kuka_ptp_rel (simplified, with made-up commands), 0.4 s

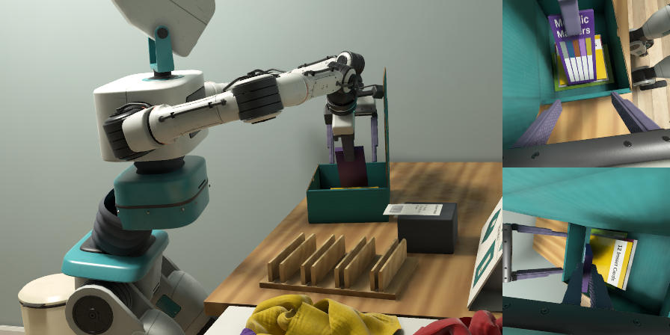R joints 104 19 -97 85 119 -55 62, 494 94 135, 4 60 -80, -3 -80 -60, 13. L joints 84 52 -70 89 103 -92 -54, 498 226 89, -1 -35 -94, -100 4 0, 100. Torso joints 209. Base. Camera 558 -1783 552, -16 96 -23, 99 14 -8

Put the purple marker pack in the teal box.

R: PTP_REL {A1 -0.59, A2 0.55, A3 -0.16, A4 0.60, A5 -0.44, A6 0.55, A7 -0.14}
R: GRIP(50.5)
